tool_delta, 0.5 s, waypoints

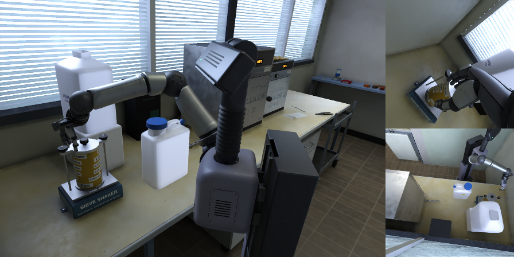R -398 422 746, 0 100 0, -77 -1 64, 48, tips 12 9 105, 18 70 105, 4 70 105, -11 70 102. Base. Camera 769, 2 41 91, 100 -5 0

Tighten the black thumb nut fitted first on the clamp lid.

done
